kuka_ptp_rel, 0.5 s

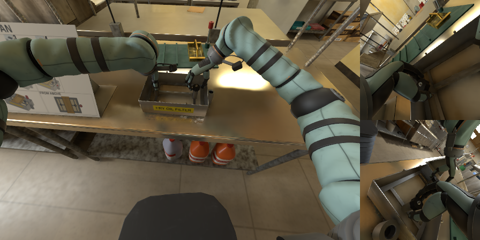R joints 79 47 -44 81 132 -98 -15, 564 -105 956, 0 -1 -100, -4 100 -1, 36, tips 12 15 105, 20 63 105, 5 63 105. L joints 104 47 -80 99 91 -95 115, 589 64 956, 0 -2 -100, -99 -14 0, 36, tips 13 -15 105, 20 -64 106, 5 -64 106. Torso joints 181. Base. Camera 181 -6 1285, 56 -5 -83, -6 -100 1

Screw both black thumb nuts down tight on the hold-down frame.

R: PTP_REL {A1 5.07, A2 -6.09, A3 -2.28, A4 -13.60, A5 15.17, A6 -18.63, A7 -15.00}
R: GRIP(22.0)
R: SET_thumb({thumb_x 0.6, thumb_y 8.6, thumb_z 0.0})
R: SET_index({index_x 0.0, index_y -4.5, index_z 0.1})
R: SET_middle({middle_x 0.0, middle_y -4.4, middle_z 0.2})
L: PTP_REL {A1 6.53, A2 -6.73, A3 -7.20, A4 -7.05, A5 12.73, A6 -12.86, A7 26.10}
L: GRIP(21.1)
L: SET_thumb({thumb_x -1.2, thumb_y -6.4, thumb_z 0.0})
L: SET_index({index_x 0.0, index_y 9.9, index_z 0.0})
L: SET_middle({middle_x 0.0, middle_y 10.0, middle_z 0.1})
